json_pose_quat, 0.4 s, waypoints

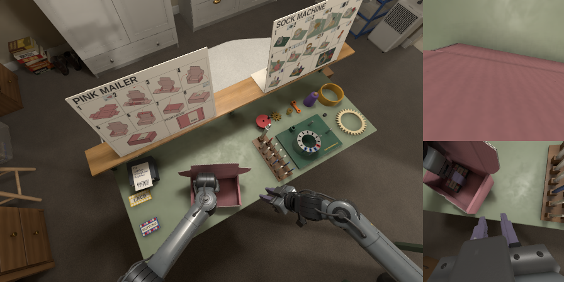R 310 -222 136, 28 43 -86, 70 -70 -13, 30. L 341 18 24, 0 0 -100, 5 -100 0, 76. Base. Head 0 68. Camera 217 0 943, 37 0 -93, 0 -100 0
{"right": {"position": [0.310, -0.222, 0.136], "rotation": [0.155, -0.898, -0.352, -0.216], "gripper": 0.030}, "left": {"position": [0.341, 0.018, 0.024], "rotation": [0.001, 1.000, 0.026, -0.001], "gripper": 0.076}, "base": [0.000, 0.000, 0.000], "head": [0.000, 1.187]}

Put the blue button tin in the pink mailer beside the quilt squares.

{"right": {"position": [0.310, -0.221, 0.136]}, "left": {"position": [0.324, 0.034, 0.104], "rotation": [-0.001, 1.000, -0.011, -0.002]}, "head": [0.002, 1.187]}
